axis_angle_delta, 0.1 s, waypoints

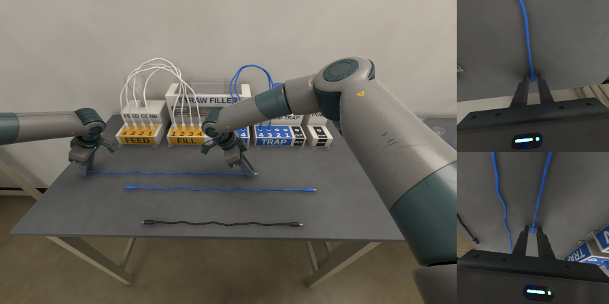R 609 -76 21, 0 -50 -86, 100 0 0, 22. L 607 576 20, -1 50 -87, -100 -1 0, 22. Base. Camera 140 4 570, 73 1 -69, 2 -100 0

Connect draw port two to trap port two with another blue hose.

right position: 0.0 0.0 -0.6; rotation: 0.84 -0.53 0.13 0.3
left position: 0.0 0.0 -0.6; rotation: -0.65 0.11 -0.75 0.5
base: 0.0 0.1 0.0
